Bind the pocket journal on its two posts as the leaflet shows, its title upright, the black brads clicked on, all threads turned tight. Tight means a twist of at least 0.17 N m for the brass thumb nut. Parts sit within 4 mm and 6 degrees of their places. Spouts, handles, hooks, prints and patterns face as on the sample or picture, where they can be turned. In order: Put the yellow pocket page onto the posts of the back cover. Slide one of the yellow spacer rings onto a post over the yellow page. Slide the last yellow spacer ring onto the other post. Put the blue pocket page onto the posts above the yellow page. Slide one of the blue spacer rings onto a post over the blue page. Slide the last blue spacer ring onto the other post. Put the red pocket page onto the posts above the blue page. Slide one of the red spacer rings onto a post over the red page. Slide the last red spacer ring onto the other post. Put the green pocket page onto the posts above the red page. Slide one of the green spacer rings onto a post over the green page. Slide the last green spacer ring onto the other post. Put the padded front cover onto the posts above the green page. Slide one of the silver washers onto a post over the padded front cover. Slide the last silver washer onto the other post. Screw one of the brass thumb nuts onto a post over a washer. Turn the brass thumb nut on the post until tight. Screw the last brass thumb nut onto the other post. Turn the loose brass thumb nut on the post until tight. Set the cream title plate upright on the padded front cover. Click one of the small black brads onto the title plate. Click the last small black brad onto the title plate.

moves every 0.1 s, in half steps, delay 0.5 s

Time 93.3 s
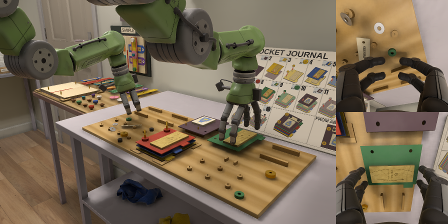C519 R555584439500600500570500572120t518432646i518568647m482568647r482432647e508511378 L469586494522597506473500596027t518522631i518479631m482479630r482521631e417526423

R499500498
hold
R499498498500502500500t500504500i500498500m500497500r500502500
Rt500506500i500496500m500495500r500505500
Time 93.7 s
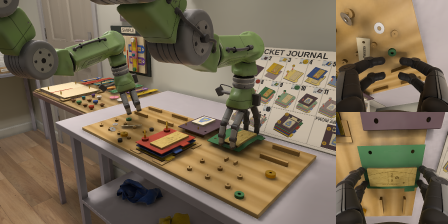C519 R555587439500600500570500572120t518432646i518568647m482568647r482432647e508511378 L469586494522597506473500596027t518522631i518479631m482479630r482521631e417526423

Ri500496500m500495500
Rt500503500i500496500m500495500r500504500
Rt500497500i500496500m500501500r500505500
Ri500501500m500501500
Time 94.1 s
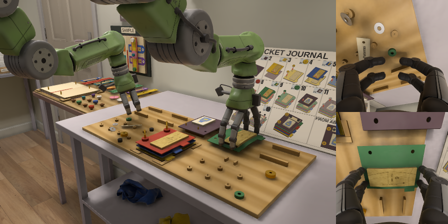C519 R555587439500600500570500572119t518432646i518568647m482568647r482432647e508511378 L469586494522597506473500596027t518522631i518479631m482479630r482521631e417526423

Rt500501501i500498501m500496501r500503501
Ri500497501
hold
R499496498
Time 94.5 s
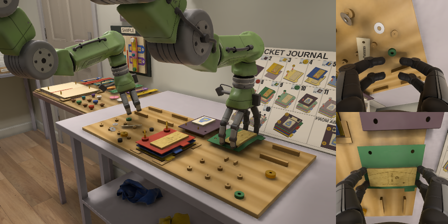C519 R555587439500600500570500571111t518437646i518564647m482563646r482437647e508511378 L469586494522597506473500596027t518522631i518479631m482479630r482521631e417526423

R498490496
R490482498
R478476498
R456470499
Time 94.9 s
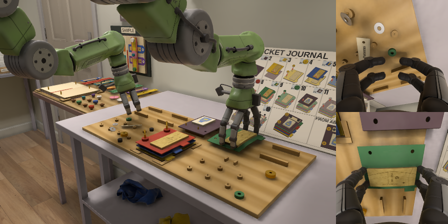C519 R555587439500600500570500571111t518436647i518563647m482563647r482437647e508511378 L469586494522597506473500596027t518522631i518479631m482479630r482521631e417526423

R435464501
R414464501e455508479 Le501502502
R401464501
R394468500
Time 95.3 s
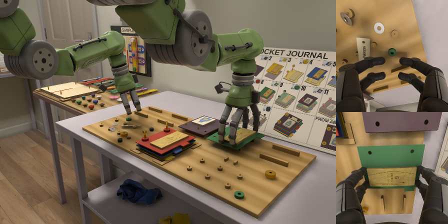C519 R554585439500600500570500571111t518436647i518563647m482563647r482437647e508511377 L469586494522597506473500596027t518522631i518479631m482479630r482521631e417526423

R396474501
R405480501
R417486501
R438496499
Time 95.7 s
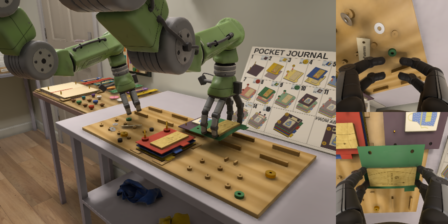C519 R539577439501600500570499571111t518436647i518563647m482563647r482437647e500514373 L469586494522597506473500596027t518522631i518479631m482479630r482521631e417526423

R461502498
R481502499
R493500499
hold
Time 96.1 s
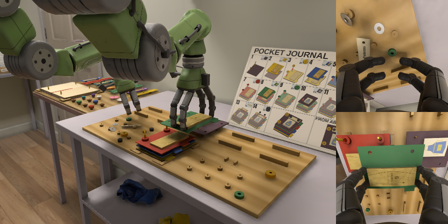C519 R518572440501600500570499571111t518436647i518563647m482563647r482437647e490516368 L469586494522597506473500596027t518522631i518479631m482479630r482521631e417526423

hold
R496498493 L501518497
R489498488 L500534496503500501500
R481498478500498500500 L498532496
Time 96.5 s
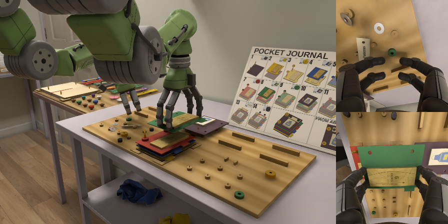C519 R510572440501600500570499571111t518436647i518563647m482563647r482437647e487517367 L469586494522597506473500596027t518522631i518479631m482479630r482521631e417526423

R477498474 L499520498
R473500471 L499510498
R472504474
R480506479
R488506486
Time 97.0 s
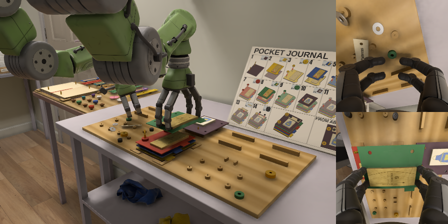C519 R509572439500600500570500571111t518436647i518563647m482563647r482437647e486517365 L469590494521597506473500596027t518522631i518479631m482479630r482521631e417527423

R494506492
R498506496
R499506498
R499506498
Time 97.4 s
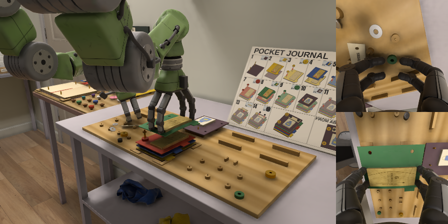C519 R504573434500600500570500572111t518436647i518563647m482563647r482437647e483519360 L469593494521597507473499596027t518522631i518479631m482479630r482521631e417527423

R498508496
R500510496
R501518497
R499526498
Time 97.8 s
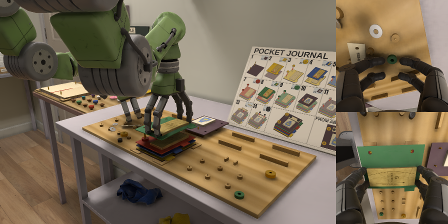C519 R502574432500600500570500572111t518436647i518563647m482563647r482437647e483520358 L469593494521597507473499596027t518522631i518479631m482479630r482521631e417527423

R499526498
R499520498
R499510498
hold
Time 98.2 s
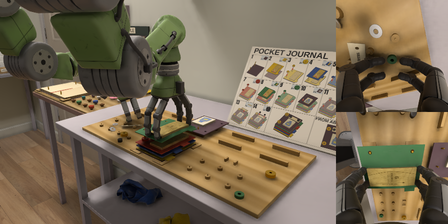C519 R502576432500600500570500572111t518436647i518563647m482563647r482437647e483520358 L469593494521597507473499596027t518522631i518479631m482479630r482521631e417527423

hold
R501498497i500499500m500499500r500502500 Lt500494499i500505500m500505500r500495500
Rt500499500i500499500m500499500r500499500
R501494497i500501500m500501500 Lt500495500i500505500m500505500r500495500
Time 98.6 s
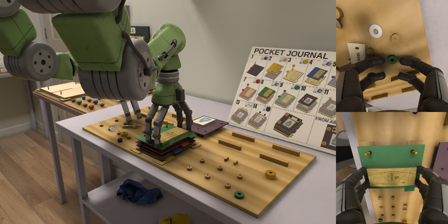C519 R502581432500600500570500572111t518436647i518563647m482563647r482437647e483521358 L469593494521597507473499596027t518522631i518479631m482479630r482521631e417527423

R501490497t500498500i500502500m500502500r500498500 Lt500497500i500505500m500505500r500495500
R506484490500498500500t500497500i500503500m500503500r500498500 Li500505500m500505500r500495500
R513478477499496498500i500503500m500504500r500497500 Lt500501499i500503498m500502499r500498499
R525480457498492496500
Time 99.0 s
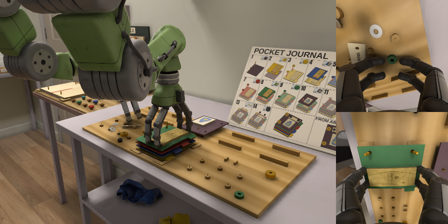C519 R502582432500600500570500572111t518436647i518563647m482563647r482437647e483522357 L469593494521597507473499596025t518520631i518480631m482480630r482521631e417527423

R539484438495490496500i500502500 Lt500498499i500505498m500502499r500498499
R553490422494486494500 Lt500497499i500503499
R561496411494484492500 L501498497i500503500
R564502404493482490500 L501496497
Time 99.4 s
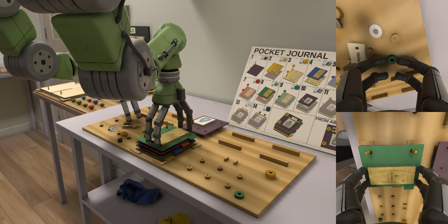C519 R503580432500600500569500572116t518433647i518565647m482565647r482434647e483521357 L469593494521597507473499596015t518516631i518484631m482486630r482514631e417527423

R564504404493482490500 L501492497
R563508402493482490500 L507484492
R563510402493482490500e474492460 L515476481e501502497
R563512402493482490500e472492465 L529470464
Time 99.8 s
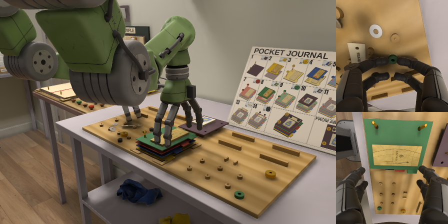C519 R511576420503600498564499577120t518432647i518568647m482568647r482432646e482521349 L469593494521597507473499596015t518516630i518486630m482488629r482512629e417527423

R563512405494482489500e471496472 L542468451e500500491
R558514414494484489500e472498481 L556466436e502502492
R549518426495488491500 L567466426e504502482
R536516444496490493500 L570468419e507498483
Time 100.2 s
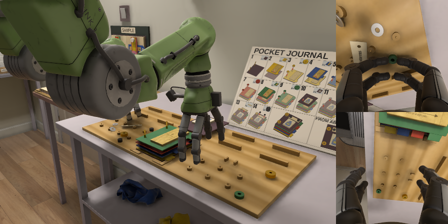C519 R525577400510599495553499585120t518432647i518568647m482568647r482432646e478521338 L470591493521597507473499596014t518516630i518486631m482489629r482511629e417527423

R523514463497494495500 L570470419
R511508483 L571472421
R502504495 L568474420
R499500498499500498500 L563476428
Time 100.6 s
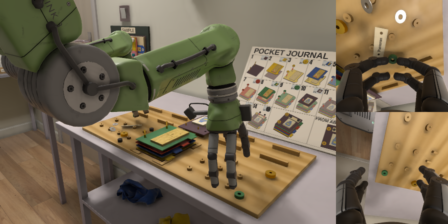C519 R538580381517598493542499591120t518432647i518568647m482568647r482432646e472520332 L478584484521597507473499596014t518516630i518486631m482489629r482511629e417527419

L553480438
L539484454
L527490470
L514494484
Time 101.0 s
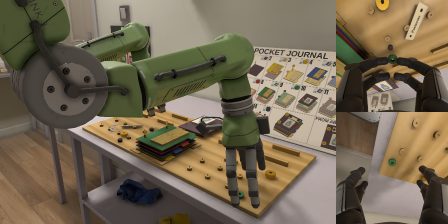C519 R544583372520598492538500593120t518432647i518568647m482568647r482432646e469520331 L493578467521597508473498596014t518516630i518486631m482489629r482511629e419526416

hold
hold
L496500502499500498500
hold
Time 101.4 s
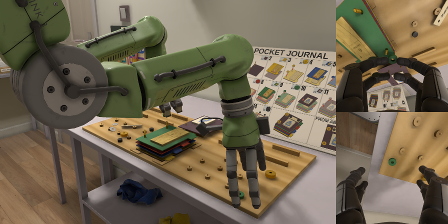C519 R544583372521598492537500593120t518432647i518568647m482568647r482432646e469520331 L505574454521597507473499596014t518516630i518486631m482489629r482511629e423525415

hold
hold
hold
hold
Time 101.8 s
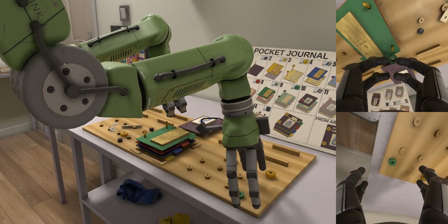C519 R544583372521598492537500593120t518432647i518568647m482568647r482432646e469520331 L507573452521597507473499596014t518516630i518486631m482489629r482511629e425525415

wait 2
Rt500506500i500495500m500494500r500506500 L488506495
Rt500512500i500489500m500489500r500512500 L480514493
Ri500489500m500488500r500512500 L484516495
Rt500507500i500489500m500488500r500512500 L495512498
Rt500504500i500489500m500488500r500512500 L497510499
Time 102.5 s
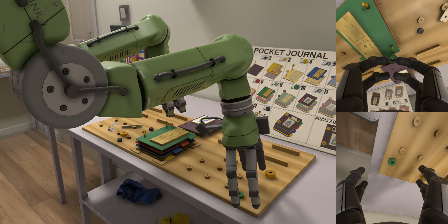C519 R544583372521598492538500593120t518432647i518568647m482568647r482432646e469520331 L507574452522597507473500596014t518516630i518486631m482489629r482511629e424525415

Rt500504500i500489500m500488499r500512498 L499508498
Rt500506500i500489496m500488494r500512493 L499508498
Rt500508499i500488491m500488488r500513487 L499510498
Rt500509499i500487486m500488486r500512487 L499514498t500498500i500504498
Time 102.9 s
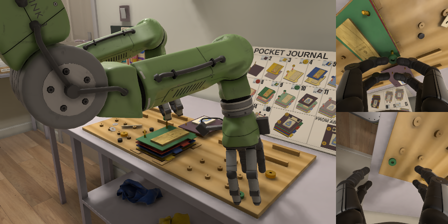C519 R544583372521598492538500593098t518443647i518557647m482557647r482444647e469520331 L504576451522597507473499596014t518516630i518486631m482489629r482511629e422526414

Rt500509494i500489488m500489490r500511491 L497520499
Rt500509491i500490493m500490495r500510496 L498520501
Rt500509488i500490497m500491499r500508499 L500516500
Rt500511489i500494499 L500508500
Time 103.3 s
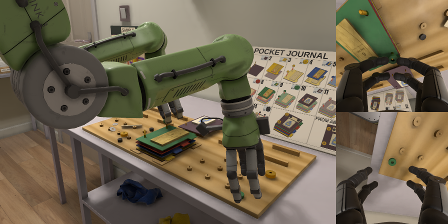C519 R544583372521598492538500593077t518450647i518543645m482540643r482460642e469520331 L505578451522597507473500596014t518516630i518486631m482489629r482511629e422526414

Rt500509493i500495499r500503500
Rt500508497
Rt500507499i500498500
R497500499t500500499i500496499m500497498r500503498 Lt500499499i500503498
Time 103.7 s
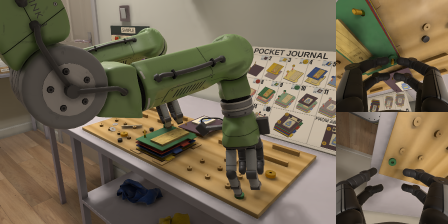C519 R544583372521598492538500593050t518462639i518528631m482527631r482474631e469520331 L505583451522597507473500596014t518516631i518486631m482489629r482511629e421526414

R498508501t500503500i500499500m500500499r500501500 L497498499i500501500
R498518501t500501500i500497499m500497499r500503499 Lt500501500i500499500m500499500r500501500
R496524502t500503501i500501501m500501501r500499501 L497496499t500502500i500498500m500498500r500502500
R497524504t500501500 L497492499t500503500i500497500m500497500r500503500
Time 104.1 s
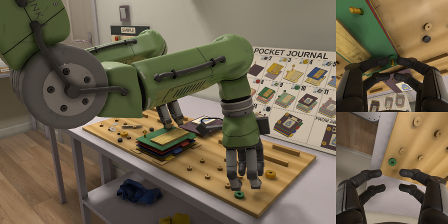C519 R544583372521598492538500593032t518474631i518522630m482522631r482478631e469520331 L505583451522597507473500596014t518516631i518486631m482489629r482511629e421526414

R498522501t500501500 L497478504498498501500t500506500i500493500m500492501r500508501
R499520498i500501500 L497466511498494501500t500510501i500489500m500487501r500513501
R497518499 L492458532499486503500t500514501i500485500m500483501r500517501
R497516499 L486460555498476505500t500514507i500483508m500481509r500519509
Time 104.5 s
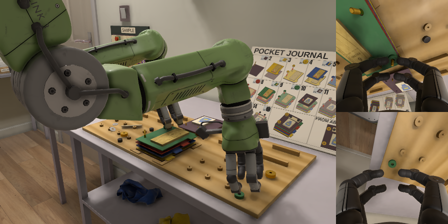C519 R544586372520598491538500593027t518477630i518520630m482520630r482480630e469521331 L505583451522597507473500596015t518516631i518486631m482488629r482512629e421527414

R500510500 L481468583496464509500t500515513i500482515m500481516r500519516
L476482604495454512500t500516513i500482514m500481514r500519514
L472496613493450513500t500516507i500483507m500483507r500517507
R497498499 L471504615492450511500t500517503i500483502m500484502r500516502
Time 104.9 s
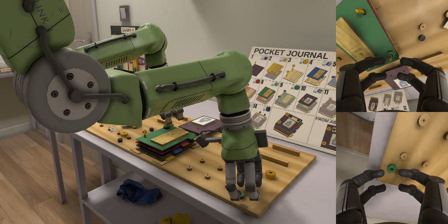C519 R544591372520598491538500593027t518478631i518521631m482521631r482479631e470522332 L504578453521598507470500595032t518525631i518477631m482478630r482522630e422526414

L470510614493450508500t500518500i500483500m500483500r500517500
L472514613493450508500t500513500i500487500m500487500r500513500
L472518604493454508500
L477516592494460506500m500497500
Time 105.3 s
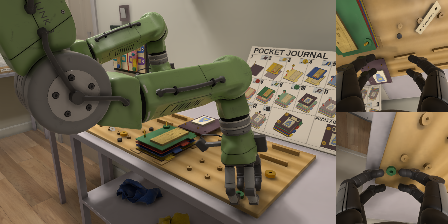C519 R544593373521598492538500593027t518478631i518521631m482521631r482479631e470522332 L500573471512599508445500583077t518546645i518453646m482453646r482547646e428523421

L482514569496468505500t500501500
L489510547496478502500
L493504522
hold
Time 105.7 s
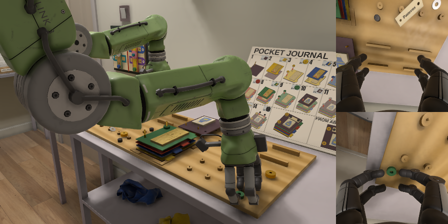C519 R544592373521598492538500593027t518478631i518521631m482521631r482479631e470522332 L494576496503600504419500558116t518566647i518434647m482435647r482566647e437517436

L498498496
hold
hold
hold
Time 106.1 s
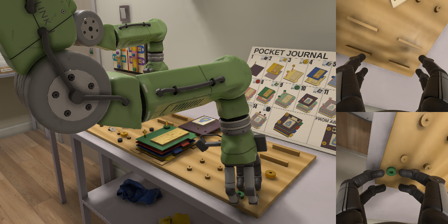C519 R544592373521597492537500593027t518478631i518521631m482521631r482479631e470522331 L490579509500600499408500540119t518568647i518433647m482433647r482567647e442509449

L502500499
R500500500
hold
hold
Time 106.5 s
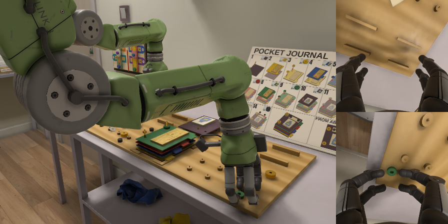C519 R544592373521597492538500593027t518478631i518521631m482521631r482479631e470522331 L490579509500600500408500540119t518568647i518433647m482433647r482567647e442509449

hold
Rt500506500i500495500m500495500r500505500 L499498498500488500500
L499498498500474500500
Ri500495500m500495500r500505500 L499498498500458500500
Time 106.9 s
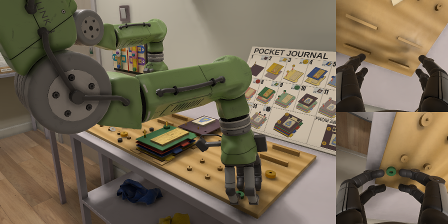C519 R544593373521597492538500593027t518478631i518521631m482521631r482479631e470522332 L491579509500600500408500540119t518568647i518433647m482433647r482567647e442508449

Rt500503500i500495500m500495500r500505500 L499498498500444500500
Ri500495500m500495500r500504500 L499498498500430500500
Rt500499500i500499500r500503500 L499498498500424500500
Rt500500499i500497498m500498499r500502499 L499498498500420500500
Rm500499498r500502498 L499498498500418500500
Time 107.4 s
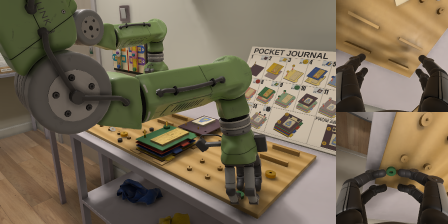C519 R544593373521597492538500593019t518483631i518518631m482518631r482482631e470522332 L491579509500600500405500532119t518568647i518433647m482433647r482567647e442508450

Rt500503498i500496498m500498498r500503498 L499500498500418500500
Rt500503499i500496499m500498499 L499498498500418500500e503502501
R497496499 L499498498500418500500
R497490499r500501500 L499498498500418500500
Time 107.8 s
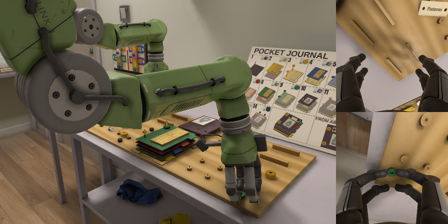C519 R544592373521597492538500593015t518484631i518515631m482513631r482487631e470522332 L491579509500600500401500484119t518568647i518433647m482433647r482567647e442508450

R492480506 L499496498500418500500
R483472518 L498498496500418500500
R464466539 L499498498500418500500
R447464558 L499500498500420500500
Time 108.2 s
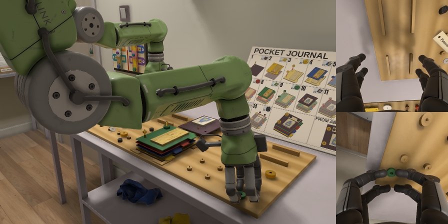C519 R544593373521598492538500593015t518484630i518514630m482511629r482489629e470522332 L491579509500600500427500431119t518568647i518433647m482433647r482567647e442507450

R430466574 L499498498500420500500
R422470583 L499500498500420500500
R418474589 L499498498500426500500
R418476589 L499498498500436500500
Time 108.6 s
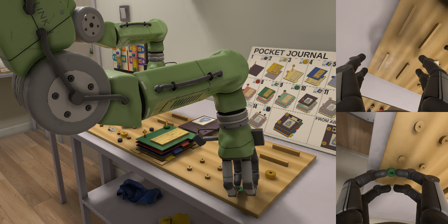C519 R542589375521597492537500593014t518484631i518514631m482510629r482490629e469522331 L491579509500600500480500402119t518568647i518433647m482433647r482567647e442506450

R418478592 L499498498500450500500
R418480592 L499498498500466500500
R417480590 L499500498500484500500
R418482589e506488574 L499498498
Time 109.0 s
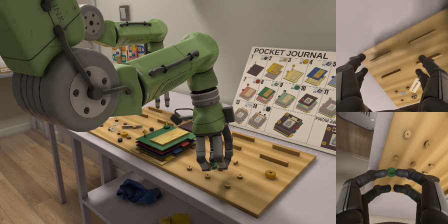C519 R529582389521597491538500593014t518484631i518514631m482510629r482490629e473521330 L491579509500600499538499407119t518568647i518433647m482433647r482567647e442505450

R423484584e499484575 Le500506500
R430486574
R448490555
R466492539
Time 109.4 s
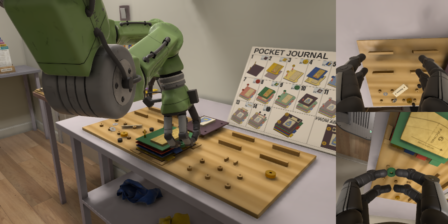C519 R512577409521597491538500593014t518484631i518514631m482510629r482490629e478521340 L491579509500600499569499428119t518568647i518433647m482433647r482567647e443504450

R484496517
R495498503
hold
R500498496502498499500
